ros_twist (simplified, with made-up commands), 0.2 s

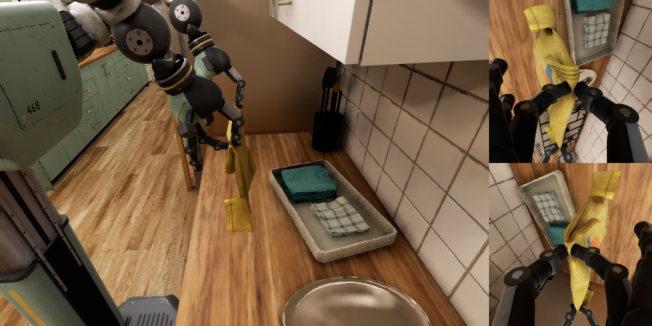R 497 -76 1278, 45 21 -87, -89 6 -45, 1, tips 0 -11 145, 23 78 145, 0 7 147, -23 89 140. L 505 125 1277, 43 -22 -88, 90 2 44, 0, tips 0 13 145, 23 -77 145, 0 -5 146, -23 -77 145. Base. Camera 524 -529 1524, 0 84 -55, 100 -3 -4

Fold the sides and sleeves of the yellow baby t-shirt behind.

right_twist: {linear: {x: -0.041, y: -0.001, z: -0.006}, angular: {x: -0.03, y: 0.09, z: 0.00}}
right_gripper: {position: 0.000}
right_thumb: {thumb_x: 0.000, thumb_y: 0.000, thumb_z: 0.000}
right_index: {index_x: 0.000, index_y: 0.000, index_z: 0.000}
right_middle: {middle_x: 0.000, middle_y: 0.000, middle_z: 0.000}
right_ring: {ring_x: 0.000, ring_y: 0.000, ring_z: 0.000}
left_twist: {linear: {x: -0.038, y: 0.000, z: -0.003}, angular: {x: 0.01, y: 0.07, z: 0.00}}
left_gripper: {position: 0.000}
left_thumb: {thumb_x: 0.000, thumb_y: 0.000, thumb_z: 0.000}
left_index: {index_x: 0.000, index_y: 0.000, index_z: 0.000}
left_middle: {middle_x: 0.000, middle_y: 0.000, middle_z: 0.000}
left_ring: {ring_x: 0.000, ring_y: 0.000, ring_z: 0.000}
cmd_vel: {linear: {x: 0.000, y: 0.000}, angular: {z: 0.00}}
